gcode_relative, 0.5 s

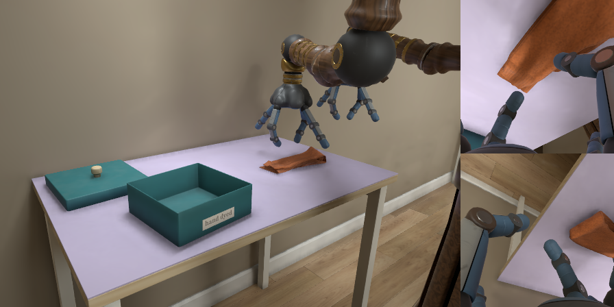R 536 -227 140, 2 7 -100, 15 99 7, 36, tips 0 -28 179, 146 0 158, 0 28 179, -146 0 157. L 515 55 89, -1 2 -100, 9 -100 -2, 66, tips 0 43 179, 146 0 157, 0 -42 179, -146 0 157. Base. Camera -275 766 374, 81 -50 -30, -52 -85 1

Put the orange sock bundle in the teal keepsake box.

T1 G91 G1 X2.7 Y-20.3 Z6.8 A-3.6 B0.6 C0.0 S36.1
T2 G91 G1 X3.5 Y-19.5 Z-33.7 A0.0 B0.0 C0.0 S66.2
